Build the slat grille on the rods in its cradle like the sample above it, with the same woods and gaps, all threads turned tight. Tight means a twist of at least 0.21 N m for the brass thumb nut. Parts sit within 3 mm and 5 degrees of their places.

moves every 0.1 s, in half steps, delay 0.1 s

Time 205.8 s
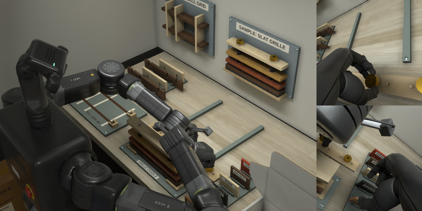C537 R516767513496600504579501561026t515518624i515576625m506543575r490540566l478539560e519725420 L511784561500600500465500406022t515472624i524436625m506435625r490460561l479461555e443721590

L450448523500536500500t502486497r500499497l500499498
L448452525500536500500
L446454523500538500500
L446456523500538500500r499499499l500499499e434466554
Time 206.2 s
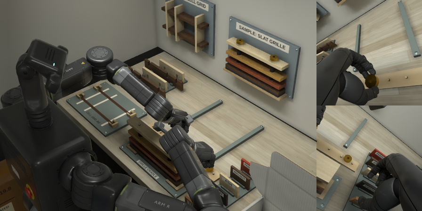C537 R516766513496600504579500561026t515518624i515576625m506543575r490540566l478539560e519725420 L503775565500600500445501416022t515473624i524436625m506435625r490459558l479460553e434716600

R503504510500502498500 L446458525500538500500e428466551
R510518533498502498500 L444460526500536500500
R520534557496504498500 L442466528498538502500t501486496r500499499l500499499
R529548578496506498500 L440470528498538502500
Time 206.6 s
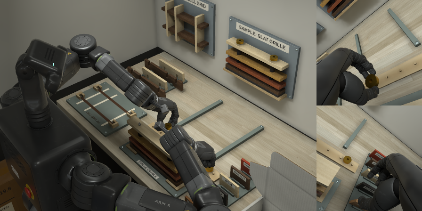C537 R518769517497600503580500560026t515518624i515576625m506543575r490540566l478539560e521728427 L490765570501600501423501437022t516472624i524436625m506435625r490459557l478459552e414709614

R534554588496508496500 L438472530500538500500
R534556588496508496500 L438474528500536500500
R531550580498506496500e507526583 L436476528500538500500
R524538562498506496500e504516564 L434476524500538500500
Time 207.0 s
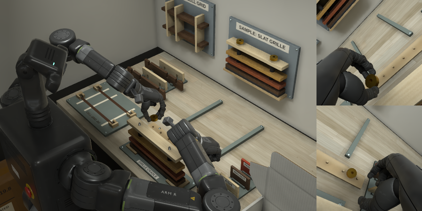C537 R525781535499600500583501556026t515518624i515576625m506543575r490540566l478539560e524735445 L478760577500600500408500460022t515472624i524436625m506435625r490458556l478458551e394708621

R515522539 L441482508500530500500
R507508516 L455492483500518500500
L474498474500508502500e486496503
L489498483500502502500e496492502
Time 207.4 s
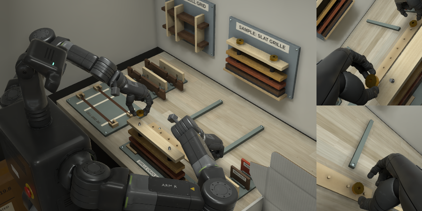C537 R528785542500600499584500554026t515518624i515576625m506543575r490540566l478539560e524736451 L467758577501600500403501478022t515472624i524436625m506435625r490458556l478458551e383708623

hold
hold
hold
hold
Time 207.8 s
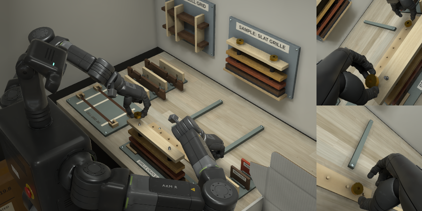C537 R528785542500600500584500554026t515518624i515576625m506543575r490540566l478539560e524736451 L467758576500600500402500478022t515472624i524436625m506435625r490458556l478458551e383707623

R498498498
R498498496 L498498494
hold
hold
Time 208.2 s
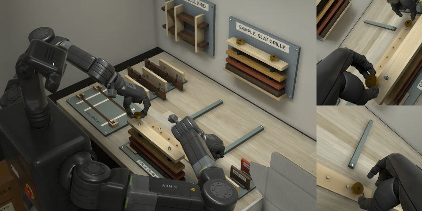C537 R528785542500600500584500554026t515518624i515576625m506543575r490540566l478539560e524736450 L467758575500600500403500478022t515472624i524436625m506435625r490458556l478458551e383707623

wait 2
Rt500497501i500503501m500500504
Rt500488502i502510502m499502519 L500498498
R500496498t500481501i505522501m498522541
Rt500476498i507524498m499555544
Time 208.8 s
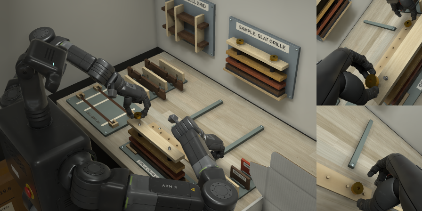C537 R528785542500600500584500554045t515507626i517588627m505547598r490540566l478539560e524736450 L467758575500600500403500478022t515472624i524436625m506435625r490458556l478458551e383707623

Rt500482497i506515498m500553528
Rt500488497i504508498m502534507
Rm502517500
hold
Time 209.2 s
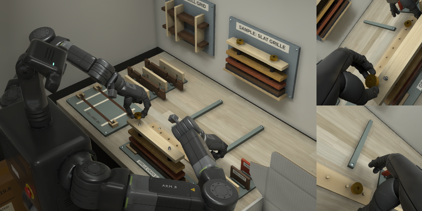C537 R528785542500600500584500554096t515488623i524605625m506601625r490540566l478539560e524736450 L467758575500600500403500478022t515472624i524436625m506435625r490458556l478458551e383707623

Rt500499500i500501500
hold
R498500500t500511502i500492501m500496500 L498498494
R498504500t500517502i500488501m500490500 L501498484
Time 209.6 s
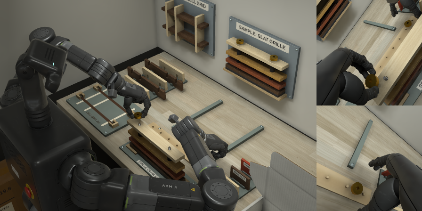C537 R528785542500600500584500554096t515490623i524603625m506605626r490540566l478539560e524736450 L467758575500600500403500478022t515472624i524436625m506435625r490458556l478458551e384707623

R500508502t500515501i500488500m500489499 L504500474
R500512502t500511500i500489500m500489500 L504502470
R500516502t500511500i500488500m500488500 L504502476
R498522500t500513500i500488500m500488500 L503500484
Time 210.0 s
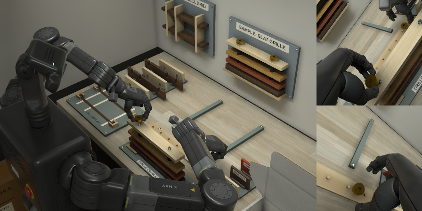C537 R529788542500600500584500554065t515508625i524586625m506590625r490540566l478539560e524738451 L468759570500600500403500478022t515472624i524436625m506435625r490458556l478458551e389707622

R498524500t500505500i500489500m500488500 L501500492
R498526498t500503500i500495500m500490500 L498502496
R498526498t500502500i500496500m500495500 L498504498
R498520498m500497500 L498506500
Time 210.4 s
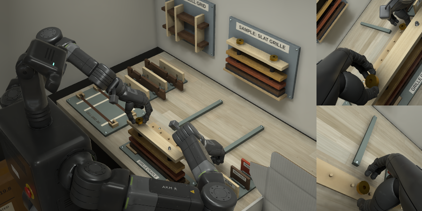C537 R528793542500600499584500554047t515515625i524577625m506577625r490540566l478539560e523740451 L468759569500600500403500478022t515472624i524436625m506435625r490458556l478458551e390707622

R498512500t500499500i500499500 L498506500
R498506500t500504499i500497499m500496499r500500499l501500499 L498504500
Rt500501500i500500499m500499500r500499500l501500500
Rt500502500i500501500r500499500
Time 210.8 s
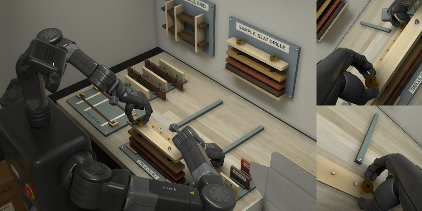C537 R528796542500600500584500554042t515518624i524574625m506574625r490540566l479539560e523741451 L468761569500600500403500478022t515472624i524436625m506435625r490458556l478458551e390708622

Rr500500501
Rt500504500i500497501m500496500r500501500
Rt500505500i500496500m500495500
Rt500505500i500495500m500495500
Rt500505500i500495500m500495500
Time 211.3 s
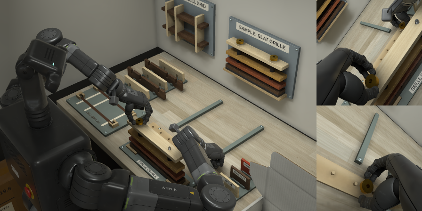C537 R528796542500600500584500554034t515522624i524572625m506570625r490540566l479539560e523741451 L468761569500600500403500478022t515473624i524436625m506435625r490458556l478458551e390708622

Rt500504500i500495500m500495500
Rt500504500i500495500m500495500
Rt500505500i500495500m500495500
Rt500501500i500495500m500499500
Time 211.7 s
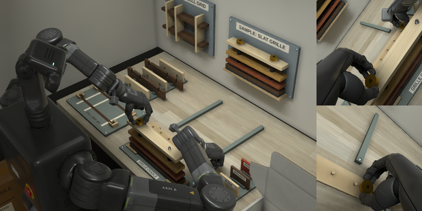C537 R528795542500600500584500554024t515526625i524565625m506565626r490540566l479539560e523741451 L468761569500600500403500478022t515473624i524436625m506435625r490458556l478458551e390708622

Ri500495500
Rt500506498i500498499m500497498
Rt501513497i499497499m500494498r500500497l500500498
Rt501513497l500500497
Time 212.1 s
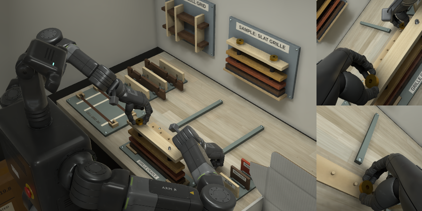C537 R528795542500600500584500554023t515526624i524564626m506565625r490541566l479539560e523741451 L468761569500600500403500478022t515473624i524436625m506435625r490458556l478458551e390708622

R500488498i499496498r500500497 Lt503486496r500499499
R498468498i499495498m500494498r500500497l501500497
R496446498502496500500r500500497
R488436497500488500500m500493498r500500497l501501498e509466493
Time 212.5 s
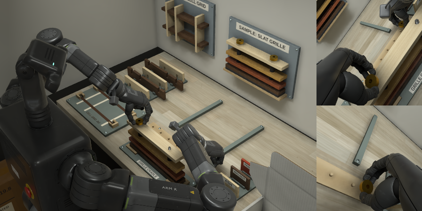C537 R528792542500600500584500555022t515527624i524564625m507565626r490540562l479539556e523740451 L468761570500600500403500478022t516473624i524436625m506436625r490457556l478458551e390708622

R482436495500478500500t501512497r500500497l500500498e509462485
R476446494500470500500t501513497i499494499l500500498
R472456492500464500500t501515496m499492497r500501497l500500498
R470462492500462500500l500501498
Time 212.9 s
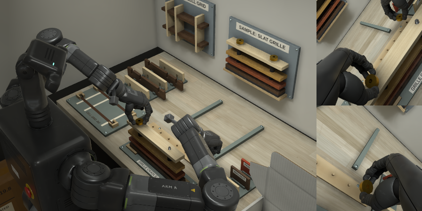C537 R524779542500600500571500571022t515528624i524564625m507565626r491540558l479540553e525733446 L468761570500600500403500478022t516473624i524436625m506436625r490457556l478458551e390708622

R472464492500462500500
R470464492500464502500i499493498r499501499l500501499
R470464492500464502500
R470464492500462500500
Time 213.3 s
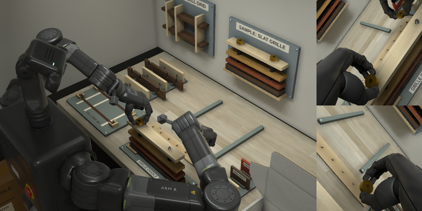C537 R518772540500600500550500587021t515528624i524564625m506565626r490542557l479541551e525729442 L468761570500600500403500478022t516473624i524436625m506436625r490457556l478458551e390708622

R472464492500462500500r500501499l500501499
R470464492500464500500
R470464492500464500500
R470464492500462500500e501478490
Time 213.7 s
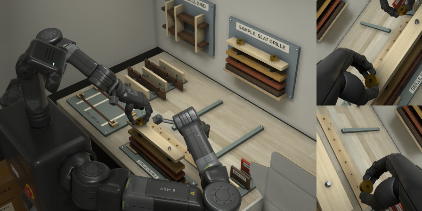C537 R512765539501600500525500597021t515528624i524564625m506565626r490542556l478542551e525726439 L468761570500600500403500478022t516473624i524436625m506436625r490457556l478458551e390708622

R470464494500464502500
R466466492500464502500
R462472492500468500500
R457482489500480500500
